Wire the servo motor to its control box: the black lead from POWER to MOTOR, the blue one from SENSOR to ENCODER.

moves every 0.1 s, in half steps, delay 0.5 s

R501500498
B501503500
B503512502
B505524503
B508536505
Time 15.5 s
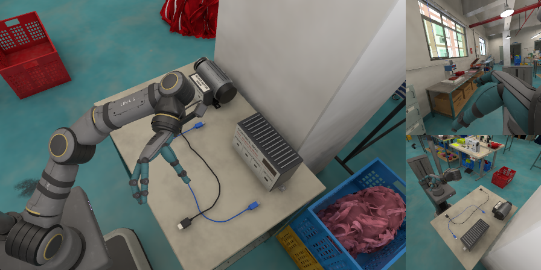C557 R486628301533551421419473448081t513490603i518589604m503590605e424652338

B511547506
B513555507
B514561508
B514565509
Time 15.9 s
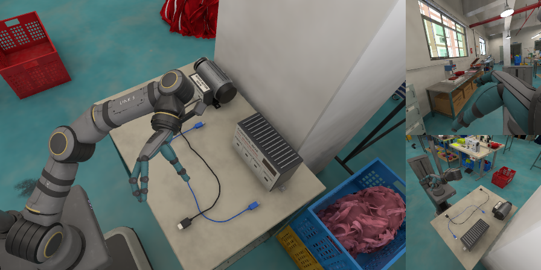C557 R485628305534552421419473448081t513490603i518589604m503590605e422652342

B514567509
B514565508
B514561508
B513554507
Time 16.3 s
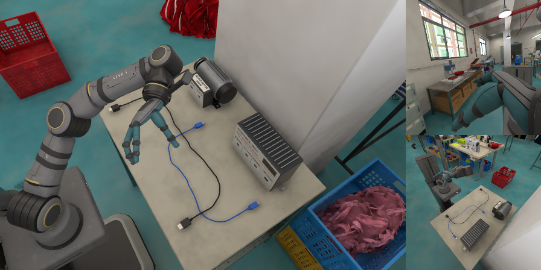C557 R478628329535551422420473446081t513490603i518589604m503590605e414652364

B511546506
B508536505
B505524503
B502511502
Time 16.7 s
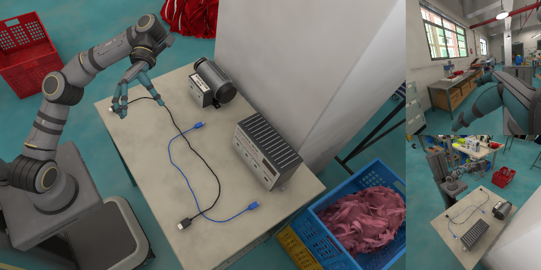C557 R467628358537551423422473444081t513490603i518589604m503590605e404652391

hold
hold
hold
hold
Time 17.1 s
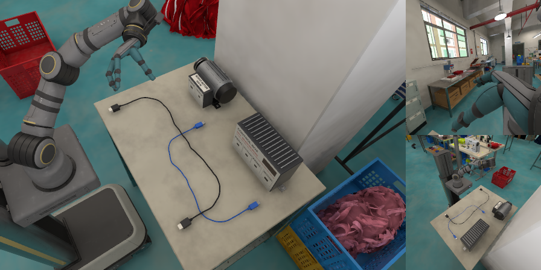C557 R462628373538551423422473443081t513490603i518589604m503590605e398652405

hold
hold
R510508513502486501500t500504501i500496501m500496500
R521520528504470501500t500510501i500490501m500490500
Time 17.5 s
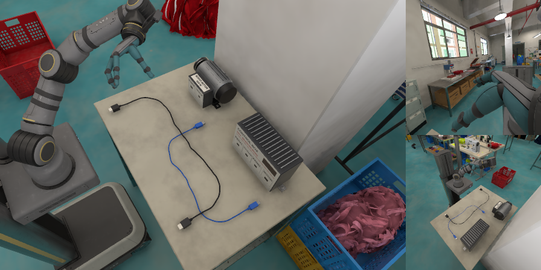C557 R461628374538552423423473443081t513490603i518589604m503590605e397652407

R531532548506448502500t500511501i500487501m500488500
R537542560508432503500t500513500i500488500m500488500
R541546566508422503500t500511500i500489500m500488500
R538548566509418504500t500503500i500499500m500499500
R535548564509418504500t501515499i500491499m500494499
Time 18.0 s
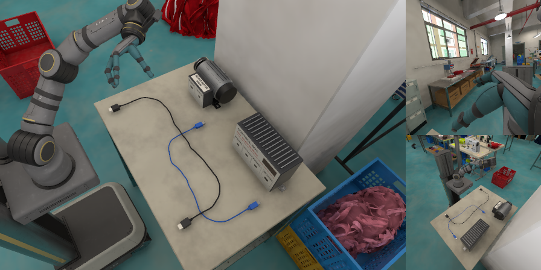C557 R462628375539552424423473442081t513491604i518588605m503589605e396652408

R530548560508418506500t500504500i500497500m500496500
R525548556507418508500t500511499i500493499m500494499e402462457
R522548551506416509500t499497500i500501500m500498500
R518550549506416509500
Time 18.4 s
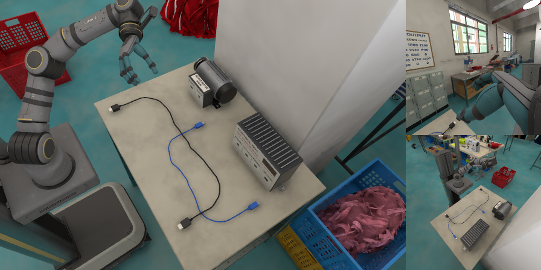C557 R469636386564555447453474416052t513507605i518571606m503572605e380650410

R514548545506416509500
R509548544503418510500t500498500
R506548542500418510500
R503548540500418510500
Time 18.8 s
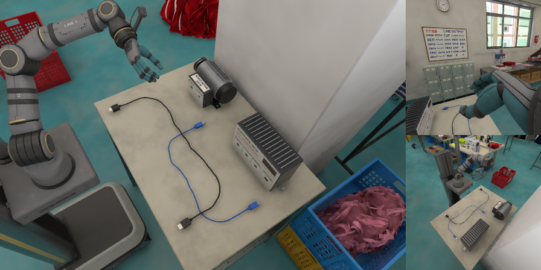C557 R474644397579559483497477403038t513515604i518565605m503568605e363645405

R500546537500418510500
R496546535498416509500
R493546532498418509500
R491546528497426508500
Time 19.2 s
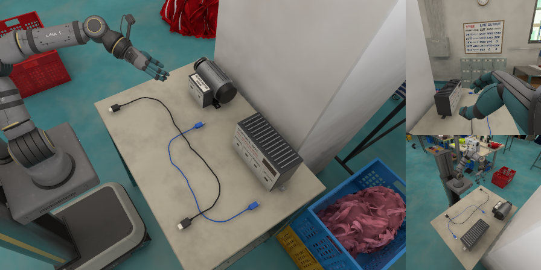C557 R476652406574563522543480412044t512511604i518567605m503568605e354637392

R492542524495438506500
R493538520495446506500e559482414
R491534518495448506500e558490426
R490532517495450504500
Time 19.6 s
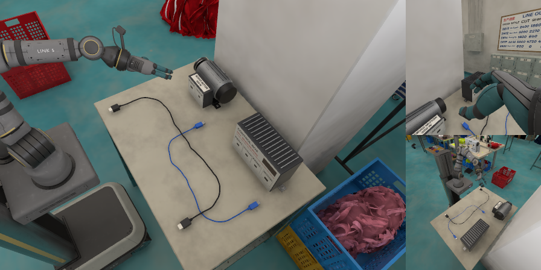C557 R475658413556567549576483437044t512511604i518568605m503568605e354630378

R488532519495450504500
R483536520492444504500e557500458
R478542523492434504500e558500479
R471548526492424504500
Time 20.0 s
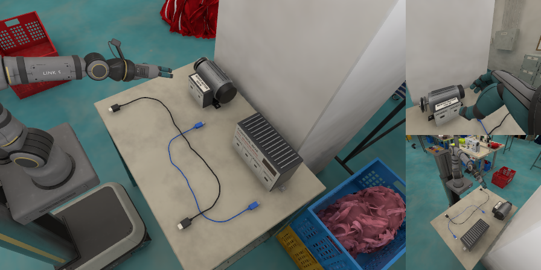C557 R472666418528570565595486474044t512511604i518568605m503568605e366623356

R467548528493418502500
R464546525493418500500
R460544523494418498500
R454548521492418497500
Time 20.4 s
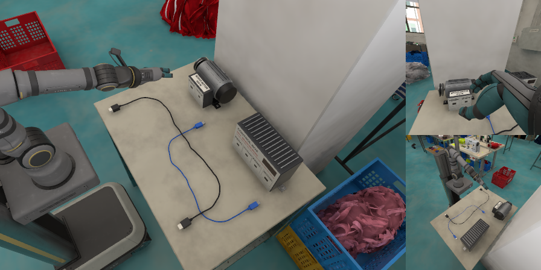C557 R469672421506573568599488504044t512511604i518568605m503568605e375623349

R450550520491416498500
R447554520491416498500
R444556518491418498500
R440558517492418497500
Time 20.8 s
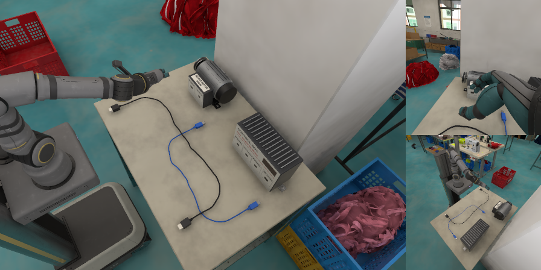C557 R462680426475576560588491548044t512511604i518568605m503568605e383623359

R436560515492418497500
R434560515494418495500
R432560514495418494500
R429562512495418494500e514534551
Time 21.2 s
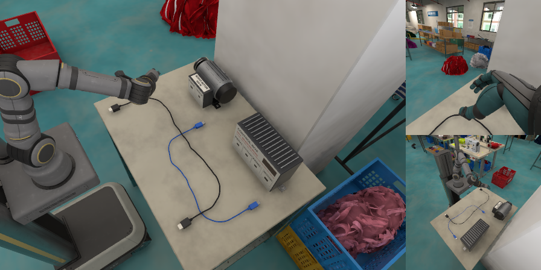C557 R452688429453580538556493583044t512511604i518568605m503568605e391627376

R424562511496418492500e507532550
R427560510496424492500e498528546
R436552509498434493500
R449542504499448494500
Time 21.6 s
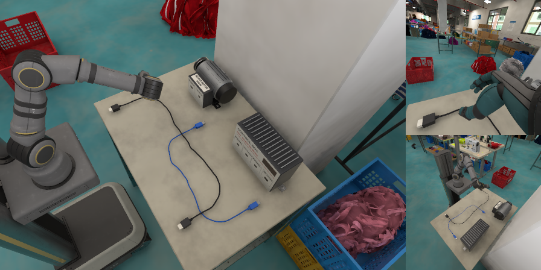C557 R443697430444582514517496598044t512511604i518568605m503568605e396632383

R463530502500462497500
R477518500500476497500
R487510500498486499500
R494504501
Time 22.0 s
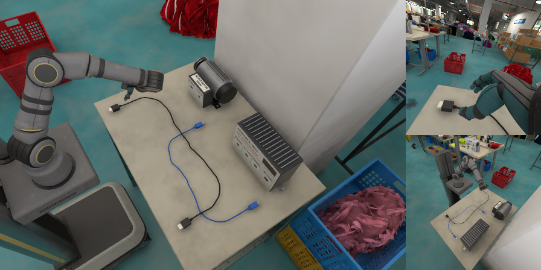C557 R429709431450585483466499594044t512511604i518568605m503568605e398638393

R497502500500498500500
hold
hold
hold
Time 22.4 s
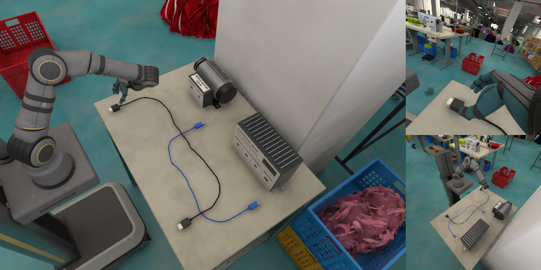C557 R423714431456586472447500585044t512511604i518568605m503568605e397639395

hold
hold
hold
R502498497
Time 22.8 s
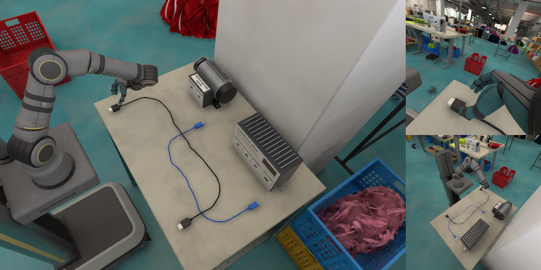C557 R423714432457586471445500584044t512511604i518568605m503568605e397639395

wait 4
R496510495t500502500i500499500
R492524491t501510499i500494500m500497500
R487540490t500503500i500498500m500499500
R489548492t501510499i500493499m500496500
R489546492t500496500i500502500m500500501
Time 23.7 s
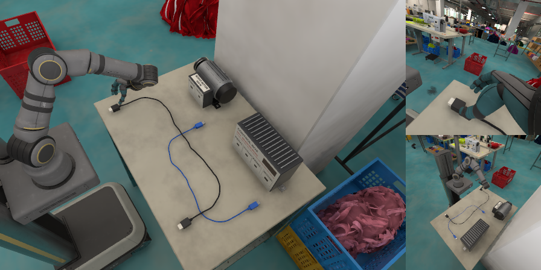C557 R423714431457586472445500584044t512511604i518568605m503568605e397639395

R490540490
R492528491m500501500
R495518494i500501500
R496510495
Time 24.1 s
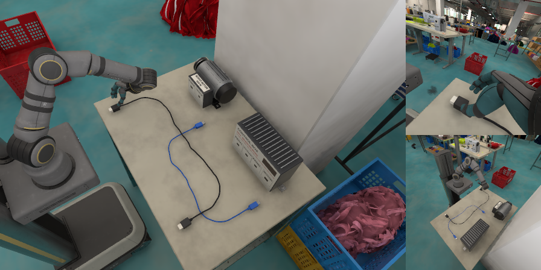C557 R421719430457586471445500584036t513517604i518564605m503566605e397640395

hold
hold
hold
Rt500503500i500497500m500498500
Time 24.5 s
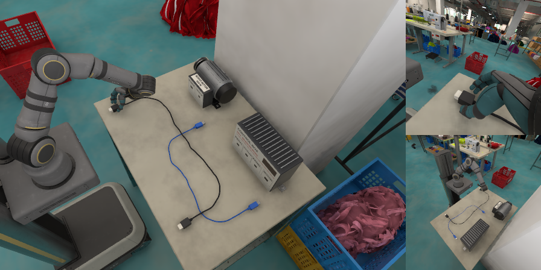C557 R420725429457586472445500584040t513513604i518566605m503566605e398641397

Rt500508500i500492500m500492500
Rt500504500i500496500m500496500
Rt500509499i500495499m500497500
Rt502520495i500488497m500494499
Rt503531489i499481494m500490497
Rt503525490m500490497
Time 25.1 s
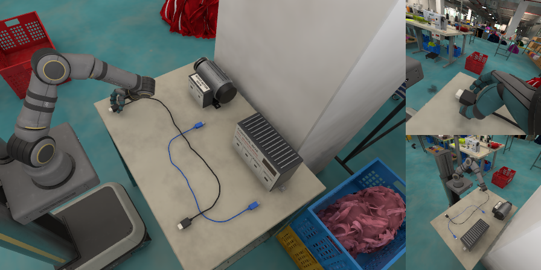C557 R419726429457586472445500584038t513514604i518564605m504565605e398641397

Rt502518494i499485496m500493498
R500498500
R500488500
R500478500t502519493e490492497
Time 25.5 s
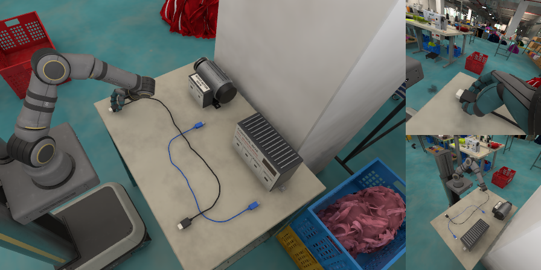C557 R419726429457586472445500584020t513525603i518557604m504558604e398641397

R501462498
R501454498
R501456498t501518493
R501462498
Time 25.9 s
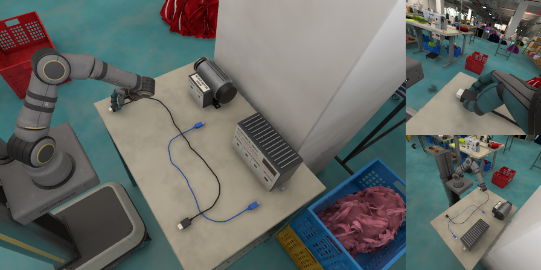C557 R419726429457586472445500584019t513526603i517557605m504557604e398641397

R500474500
R502482501
hold
hold
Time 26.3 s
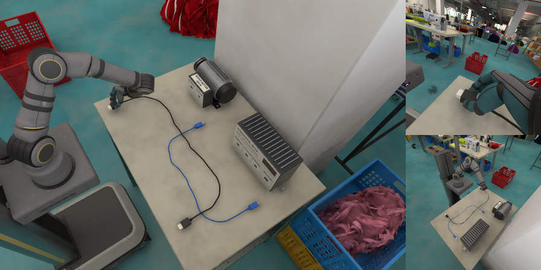C557 R419720429457586472445500584019t513526603i517556605m504557604e396638395

R501498498
hold
hold
R513496500503514500500
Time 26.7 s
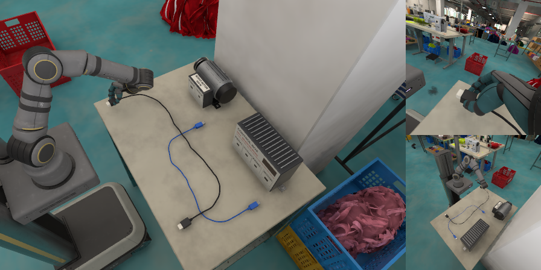C557 R419716429457586471445500584019t512525603i517556605m504557604e395637393

R524494501503530500500
R539490502500552500500
R548488503500566500500
R555488504500578500500e492480471
R556488502500582500500e486478469
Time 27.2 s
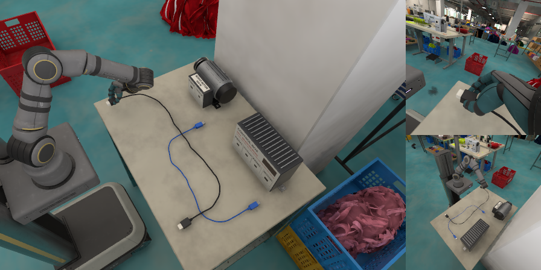C557 R419715429457586472445500584019t512525603i517556605m504557604e395637393

R555490504500582500500t503519493
R555490504500582500500t503518494m500495499
R555492504500582500500t503521492i500484494m500494498
R553492502500582500500t503524490i500482493m500492497
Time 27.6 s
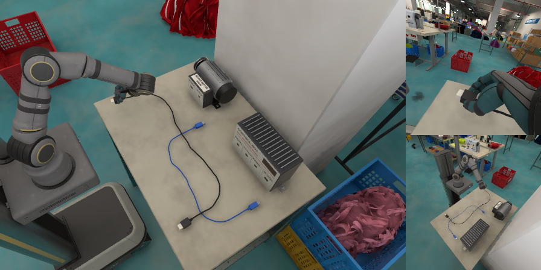C557 R426714430450586488477500597019t512525603i517556605m504557604e395634389

R552494501500582500500t504526489i500481493m500491497
R550494503501582498500m500492497
R550496503501582498500
R549496504500582500500t504525489i498483493
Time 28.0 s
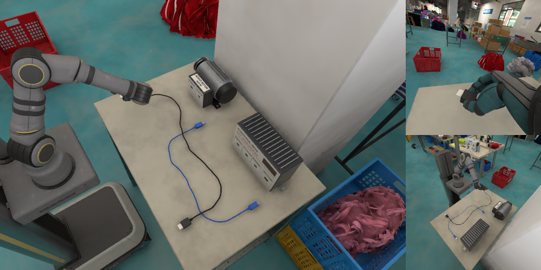C557 R434712432449586510519500598019t512525603i517556605m503557605e393631385

R551498506500582500500t504524490i498484494
R551500506500582500500
R551500508500582497500t504522491m500493498
R550502510498582499500i498485494
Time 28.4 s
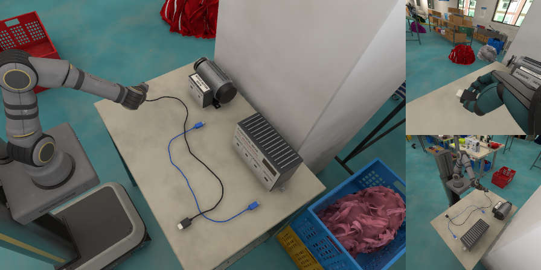C557 R443711433459586532562500579018t512525604i519555605m503557605e389627378

R550502510498582499500i498485495e481506536
R550504510500580500500t504521492m500494498e472516564
R550504513500580500500i499485495
R555502516500582497500
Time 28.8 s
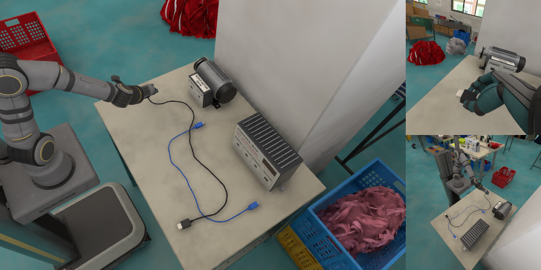C557 R453711435481585549593500536018t512525604i519555605m503557605e385625371

R557502518500582497500
R558506519500582497500t503520492i500485495
R557508520500582500500t502520493
R557512520500580500500
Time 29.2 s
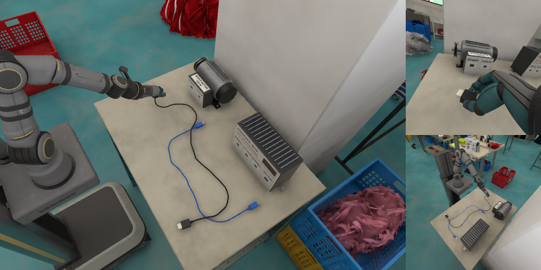C557 R462712436504585552600501491019t513525604i517556605m503557605e381626378

R553512520500572500500t502520492e547560568
R545512516500560500500e554554551
R534508511500544500500e549542532
R525506506500532500500e538532519
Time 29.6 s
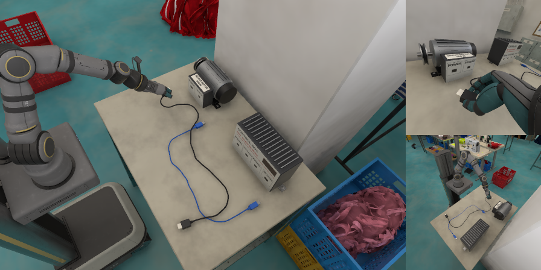C557 R471713438526585546587500451019t514525604i517556605m503557605e381631389

Rt502522491i499484494e526518509
R509502502500510500500t502519493i499486495m501495498
Rt501514495i500488496m501497499
Re511498496
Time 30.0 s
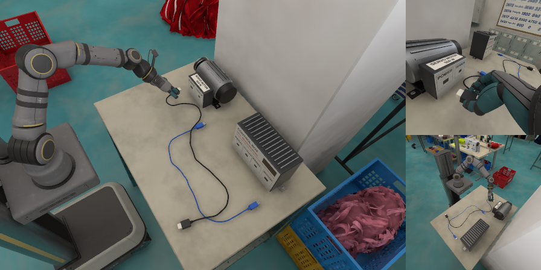C557 R481715441542585531559500419019t513525603i518556605m503557605e389642402

Rt501515495m500496499
R501498498t502517495
Rt502517494i499488496
Rt502519494i499486496m500493499
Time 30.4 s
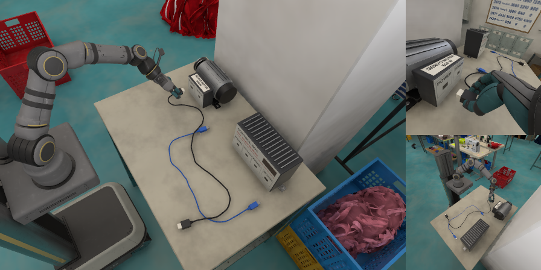C557 R483715442544585527552500414019t513525603i517556605m503557605e393644403

Rm500493498
hold
hold
R514498505500502500500t502517495i499488496m500495498
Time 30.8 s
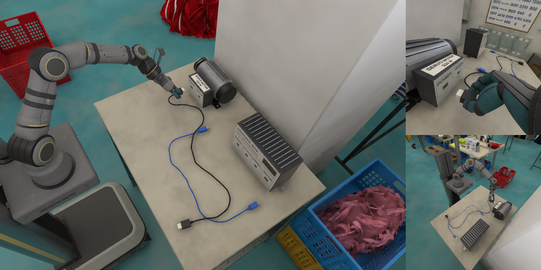C557 R483715442544585527551500414019t513525604i518556605m504557605e394644402

R527500510499504502500t502516495
R535500516499504504500t502515496i500489497m500496499e538526506
R535500516i500490497e540526503
R528498513500502503500
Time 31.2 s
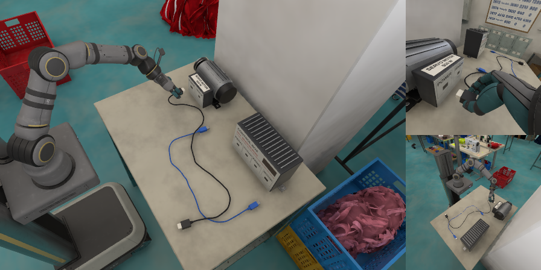C557 R483715442544585527551500414019t513525604i518555605m503556605e394644402

R523498510t502514496
R515500506t502513496i500491497m500497499
R512500507t501512496
R509500504e512506497
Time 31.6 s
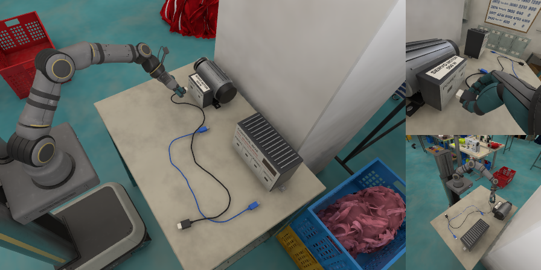C557 R487715444544586525550500413019t513524604i517555605m503556605e397647403

R508500503e514504495
R506498502t502515495i499490497m501496498
R506498502t502516495i499489497
Rt503519494i500487496m500494498
